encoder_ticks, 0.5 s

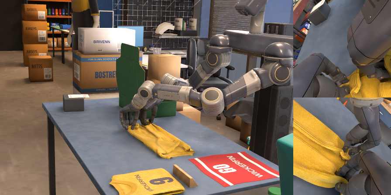R joints 70 46 -91 114 26 -74 35, 470 -214 820, 2 0 -100, 100 5 2, 2, tips 15 40 124, 22 57 125, 5 57 126, -13 52 122, -28 53 109. L joints -17 67 -55 37 67 -56 -29, 568 -199 821, 1 -2 -100, -34 94 -2, 0, tips 15 -37 125, 21 -52 126, 6 -53 126, -13 -47 122, -27 -49 109. Torso joints 521. Base. Camera 1233 1411 1385, -41 -88 -23, -91 41 3
2849,2573,1009,3342,2347,1211,2449,2,15,40,124,22,57,125,5,57,126,-13,52,122,-28,53,109,1854,2811,1420,2466,2808,1416,1714,0,15,-37,125,21,-52,126,6,-53,126,-13,-47,122,-27,-49,109,521,0,0,2048

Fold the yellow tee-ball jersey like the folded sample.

2755,2621,1099,3383,2385,1096,2491,0,20,78,103,20,40,117,5,44,120,-13,52,122,-28,53,109,1910,2811,1442,2554,2819,1372,1721,0,20,-76,103,18,-28,114,5,-39,119,-13,-48,122,-28,-49,109,521,0,0,2048
